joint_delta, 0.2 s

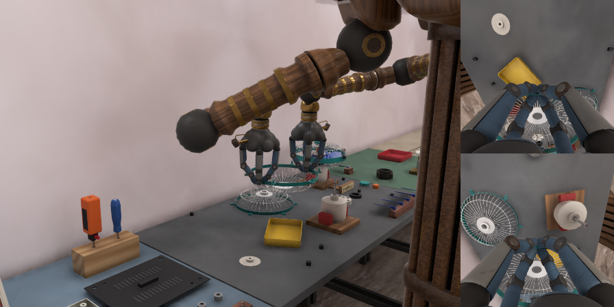R joints 24 78 -102 109 74 -82 -60, 567 25 205, 1 1 -100, -84 54 0, 3, tips 0 -11 178, 11 0 179, -1 11 179, -11 1 179. L joints 68 63 -100 127 63 -98 -64, 517 263 205, 1 0 -100, 54 84 0, 4, tips 0 12 178, 11 0 178, -1 -12 178, -11 -1 178. Torso joints 476. Base. Camera -731 1031 653, 86 -45 -24, -47 -89 0

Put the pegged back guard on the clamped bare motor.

R558519496555518491473497t500513493i483500489m501481488r518500489 L447526492538526506615496t500489494i484500490m502517490r516500490 T499 B500500500
